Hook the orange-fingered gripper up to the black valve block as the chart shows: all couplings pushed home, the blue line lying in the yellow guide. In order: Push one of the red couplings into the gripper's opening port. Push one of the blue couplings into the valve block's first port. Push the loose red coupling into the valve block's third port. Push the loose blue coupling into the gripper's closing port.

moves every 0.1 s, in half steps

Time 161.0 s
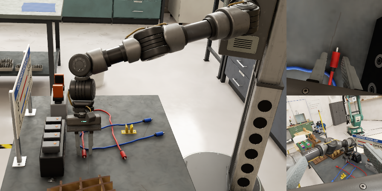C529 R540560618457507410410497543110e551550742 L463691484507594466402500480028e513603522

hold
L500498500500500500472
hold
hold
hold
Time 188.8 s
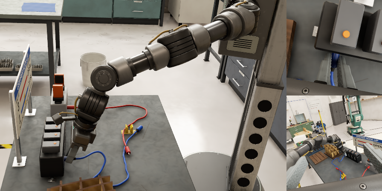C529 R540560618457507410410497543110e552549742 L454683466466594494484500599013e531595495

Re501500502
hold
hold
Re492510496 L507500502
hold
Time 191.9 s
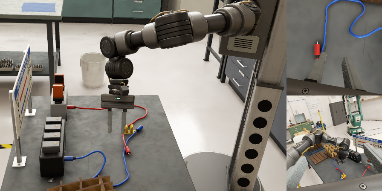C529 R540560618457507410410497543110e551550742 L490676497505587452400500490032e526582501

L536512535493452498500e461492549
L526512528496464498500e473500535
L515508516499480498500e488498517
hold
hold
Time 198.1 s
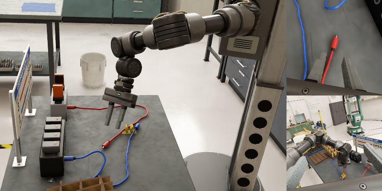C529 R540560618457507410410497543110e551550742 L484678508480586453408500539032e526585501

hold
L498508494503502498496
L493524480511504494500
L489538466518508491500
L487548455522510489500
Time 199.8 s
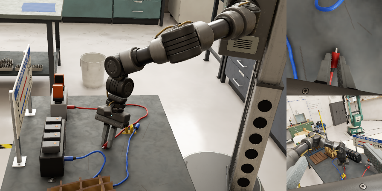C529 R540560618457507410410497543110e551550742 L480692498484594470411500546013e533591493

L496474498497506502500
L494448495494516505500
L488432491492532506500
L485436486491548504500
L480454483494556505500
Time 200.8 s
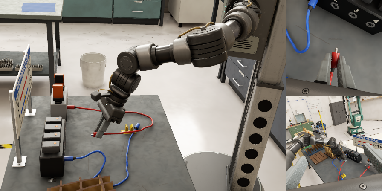C529 R540560618457507410410497543110e551550742 L472678493460590485465500594013e550587481

L450526487500540503500
L443532490498522501500
L445524493
L456512495500502500500
L475502496
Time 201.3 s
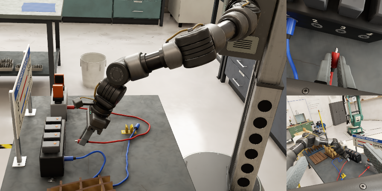C529 R540560618457507410410497543110e551550742 L460683490457590493484500599013e542590486

hold
hold
hold
hold
L490498500501500492500
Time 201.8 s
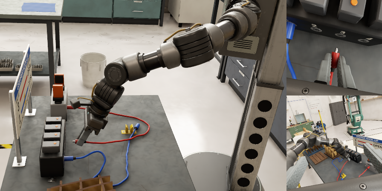C529 R540560618457507410410497543110e551550742 L458684490457590493484500599013e541590487

L482496499501502484500
L477496499501502484500
L480498500502500489500
L482498499
L479498495
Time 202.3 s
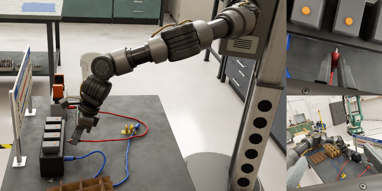C529 R540560618457507410410497543110e551550742 L453683490466594495484500599013e532590494

L465500493498500504500
L452500493498500507500
L452500493
hold
Re515476504 L480500497499500506500
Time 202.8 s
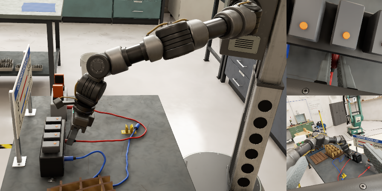C529 R542560618457507410410497543110e551550741 L450683489467594495485500599013e528591499

L494500499500500503500
L501500502
L504500502500500500500
Re484524495 L504500502
hold
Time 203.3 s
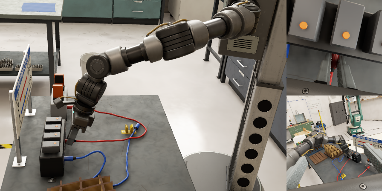C529 R540560618457507410410497543110e552548742 L450683489467594494484501599013e529590497

hold
hold
hold
L500500503
L497500502501500502512
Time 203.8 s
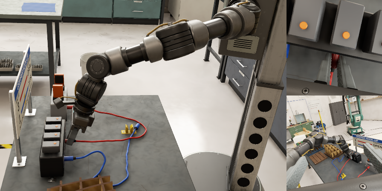C529 R540560618457507410410497543110e551550742 L450683489467594494484500599013e529590497

hold
hold
hold
L503496500500500500507
L514478502500506500500
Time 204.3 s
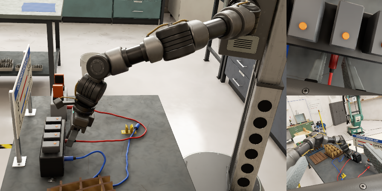C529 R540560618457507410410497543110e551550742 L450683489466594495484500599032e529590497

L526456505500514500500
L544442515500528500500
L557440527499540498500
L561458535500552497500
L555478541500558497500
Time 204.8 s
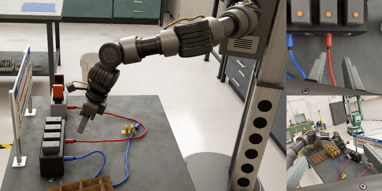C529 R540560618457507410410497543110e551550742 L461671494466594503512500599032e541583487

L552490543500560497500
L552492546502560499500
L555494544502560499500
L557494543502560499500
L554492542499558498500
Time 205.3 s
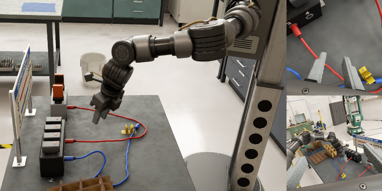C529 R540560618457507410410497543110e551550742 L474669505473594520560500580032e550583481

L554492542499558498500
L554494542499558498500
L554496542500560497500
L553498541500560497500
L554502540500558500500
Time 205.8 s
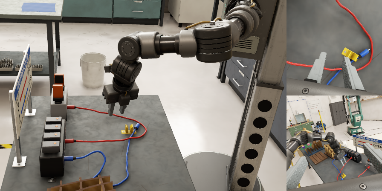C529 R540560618457507410410497543110e551550742 L488667516488595529592500539032e553583480

L557506540500558500500
L557508540499560498500
L556512538499560498500
L552514536499556498500
L543514531500546500500
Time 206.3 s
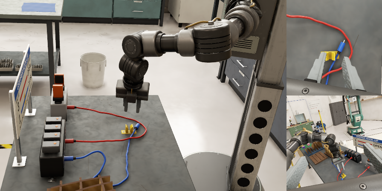C529 R540560618457507410410497543110e551550742 L501669525502595531600500493032e552583480

L532512523500534500500
L518508511500518500500
hold
hold
hold
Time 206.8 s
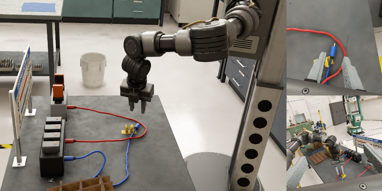C529 R540560618457507410410497543110e551550742 L506672529508595530596500472032e551583481

L501518502502500499492
L501540504503502498500
L502558506503502498500
L502566506504502499500
L501560504504502499500
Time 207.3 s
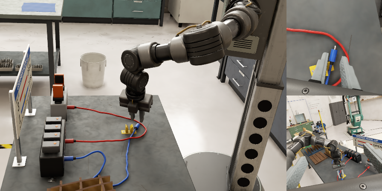C529 R540560618457507410410497543110e551550742 L507684530510594532596499471024e548586483

L501546504
L501536504
L502530503
L501518502
hold
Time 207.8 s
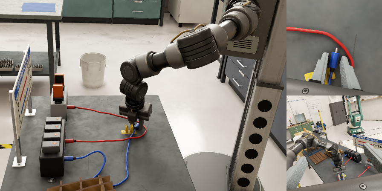C529 R540560618457507410410497543110e551550742 L507691531511594533595499470024e544590485

hold
L500500500500500500476
hold
hold
hold
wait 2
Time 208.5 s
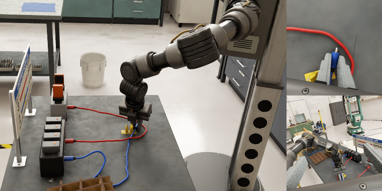C529 R540560618457507410410497543110e551550742 L507692531511594533595499470013e544590485

L497476502502492499500
L494454505503484500500
L488452507503474500500
L483464508502468499500
L478482507500464500500
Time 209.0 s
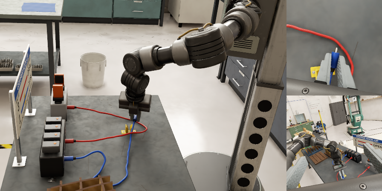C529 R540560618457507410410497543110e551550742 L505683532505593535599499486013e549588482

L475494506500464500500
L476504505500464500500
L475504503500466500500
L480504503500472500500
L485502504501480502500
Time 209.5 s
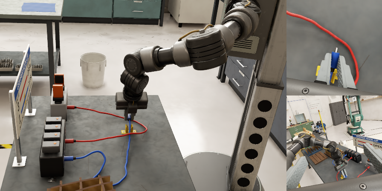C529 R540560618457507410410497543110e551550742 L498683533494593535598499518013e550589481

L492502503
L498500501500496500500
hold
L500498500
hold
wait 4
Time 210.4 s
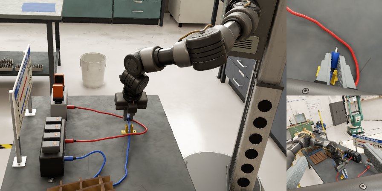C529 R540560618457507410410497543110e551550742 L497684533493593535598499521013e550589481

L500514503
L501528504
L501534504e483506508
L501532504e486506508
L501520504e492502506
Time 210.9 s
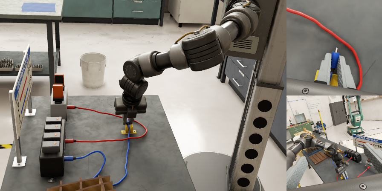C529 R540560618457507410410497543110e551550742 L497690534493593535598499521013e547590483

hold
hold
hold
hold
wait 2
L496490518503498500500
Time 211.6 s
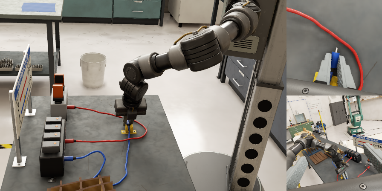C529 R540560618457507410410497543110e551550742 L497691534493593535598499521013e547591483

L489482538507494502500
L480484560504486502500
L474494572503480500500
L466498578501478502500
L463500577500476500500
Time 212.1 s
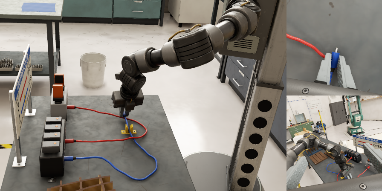C529 R540560618457507410410497543110e551550742 L493688546489592537595499531013e540591488

L454500576500476500500
L449502573500476500500
L443500567501478502500e445500553
L442500563500478500500
L435498560500478500500
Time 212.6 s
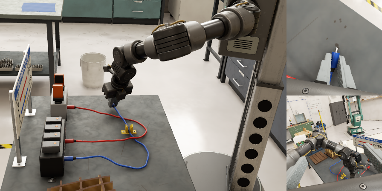C529 R540560618457507410410497543110e551550742 L479689566481592534586499552013e525592501

L434498562500478500500
L434500559500478503500
L434500556500476503500
L434498552501472502500
L435496543501466502500
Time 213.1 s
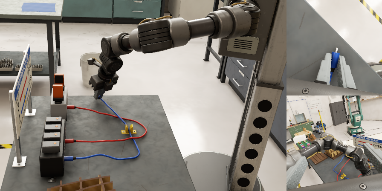C529 R540560618457507410410497543110e551550742 L462689580474592529573499569013e514595518

L450494513501456502500
L466490481500446503500
L483486453500440503500
L493486440500438503500
L498488437501438502500e508492484
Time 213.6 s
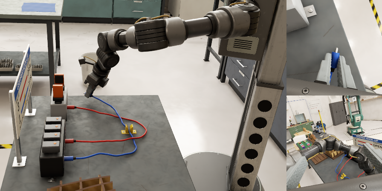C529 R540560618457507410410497543110e551550742 L453686575462591514534500594013e512596521

L496488438500440503500
L490488440500442503500
L486492444500446503500
L472494459500462503500
L465498476500482503500
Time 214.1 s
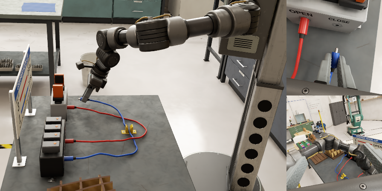C529 R540560618457507410410497543110e551550742 L450684561458590495487500599013e513595520

L474498489498494501500
hold
hold
hold
L500500500
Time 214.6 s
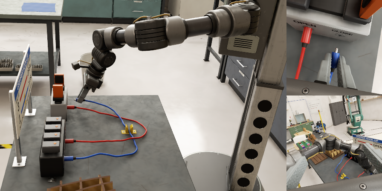C529 R540560618457507410410497543110e551550742 L447683560457590493484500599013e512595521

L493500500500500497500
L484498499502500489500
L479496498502500486500
L480496500503498488500
L482498499501498492500
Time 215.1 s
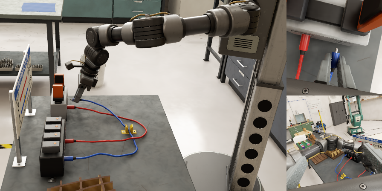C529 R540560618457507410410497543110e551550742 L443683559465593494484500599013e510594526

L482496499500500497500
L472498496500500503500
L457500492499500506500
L452500493499500508500
L457500492
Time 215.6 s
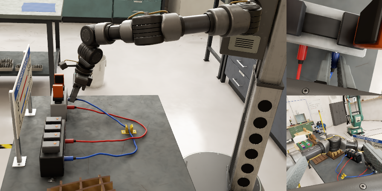C529 R542559618457507410410497543110e551550741 L439683559467594495485500599013e508595531

L471500494499498508500
L488500497501498504500
L497500500501498502500
L503500500
L504500502
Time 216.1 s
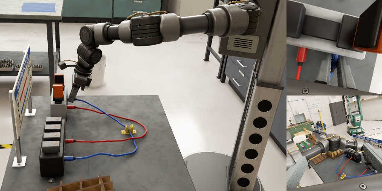C529 R540560618457507410410497543110e550550742 L439683559466594494484500599013e508595530

L504498502
hold
hold
L501500502
L498500501500500500512
